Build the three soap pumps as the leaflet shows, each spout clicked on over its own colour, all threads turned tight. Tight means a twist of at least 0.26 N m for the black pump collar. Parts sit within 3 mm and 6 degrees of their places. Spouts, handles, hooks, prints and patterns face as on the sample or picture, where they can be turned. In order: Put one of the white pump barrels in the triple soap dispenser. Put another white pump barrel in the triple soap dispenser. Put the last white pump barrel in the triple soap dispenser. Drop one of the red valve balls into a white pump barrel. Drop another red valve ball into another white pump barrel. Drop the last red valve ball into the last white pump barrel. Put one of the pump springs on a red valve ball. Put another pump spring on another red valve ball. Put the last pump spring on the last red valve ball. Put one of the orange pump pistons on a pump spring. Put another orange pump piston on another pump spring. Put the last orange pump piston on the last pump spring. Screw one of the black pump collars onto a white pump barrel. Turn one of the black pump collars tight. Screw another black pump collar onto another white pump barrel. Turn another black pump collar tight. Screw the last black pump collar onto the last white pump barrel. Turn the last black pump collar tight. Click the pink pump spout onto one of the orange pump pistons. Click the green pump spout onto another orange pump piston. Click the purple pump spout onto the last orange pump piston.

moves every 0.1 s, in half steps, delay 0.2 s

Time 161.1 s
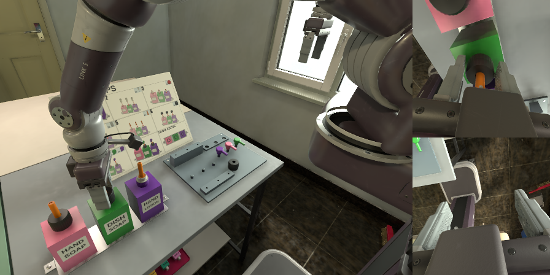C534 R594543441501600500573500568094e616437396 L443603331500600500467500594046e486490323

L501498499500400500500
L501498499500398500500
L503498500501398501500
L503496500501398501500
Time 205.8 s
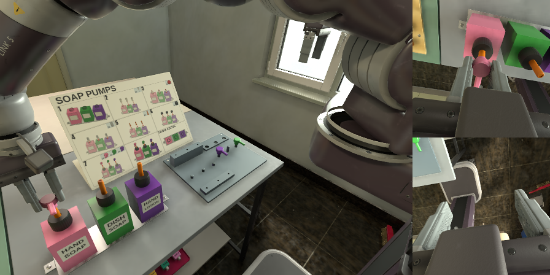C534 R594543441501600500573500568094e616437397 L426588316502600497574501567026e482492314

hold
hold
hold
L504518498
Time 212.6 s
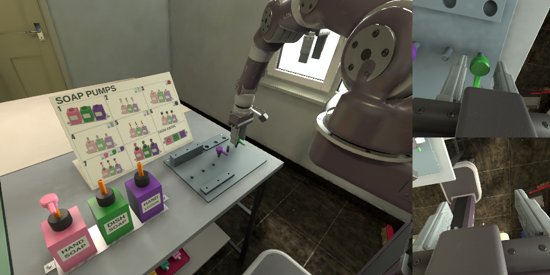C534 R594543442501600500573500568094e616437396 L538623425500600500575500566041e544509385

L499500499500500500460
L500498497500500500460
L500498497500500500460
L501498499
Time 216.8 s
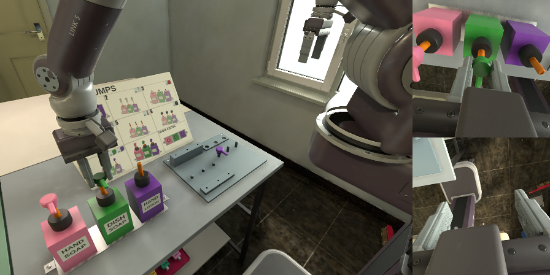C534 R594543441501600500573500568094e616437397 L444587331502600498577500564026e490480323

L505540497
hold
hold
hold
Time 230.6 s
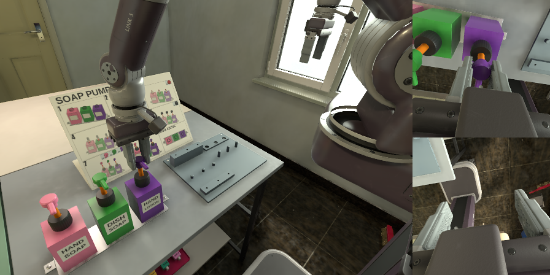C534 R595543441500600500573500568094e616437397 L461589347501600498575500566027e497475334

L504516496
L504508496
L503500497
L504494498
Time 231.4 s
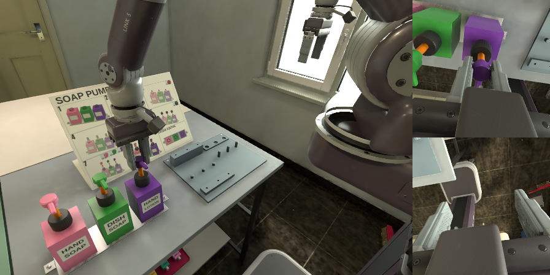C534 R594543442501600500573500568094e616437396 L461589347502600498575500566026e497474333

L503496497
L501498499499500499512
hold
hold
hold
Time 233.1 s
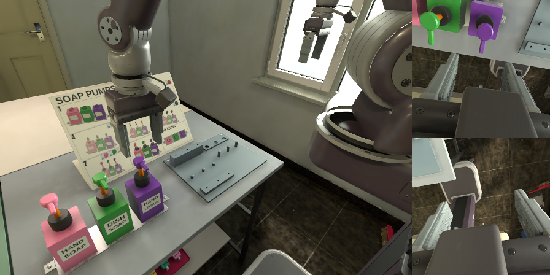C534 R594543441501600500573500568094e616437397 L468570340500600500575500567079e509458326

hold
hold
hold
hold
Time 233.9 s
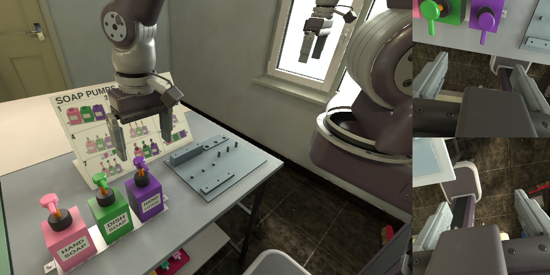C534 R594543441501600500573500568094e616437397 L469569338500600500575500567094e510456325

hold
hold
hold
hold
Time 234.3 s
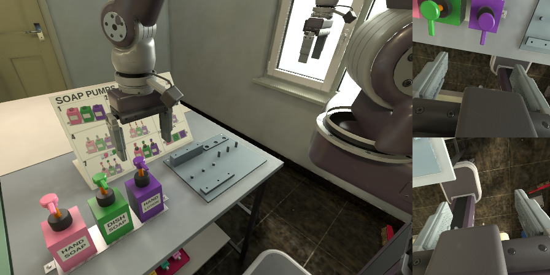C534 R594543442501600500573500568094e616437397 L469569338500600500575500567094e510456325

hold
hold
hold
hold
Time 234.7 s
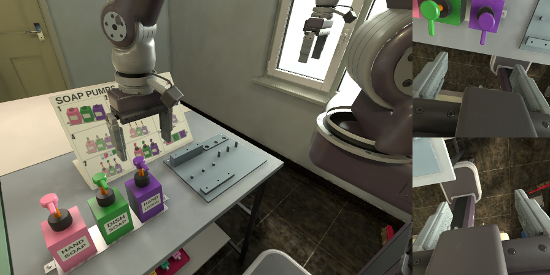C534 R594543441501600500573500568094e616437397 L469569338500600500575500567094e510456325

done
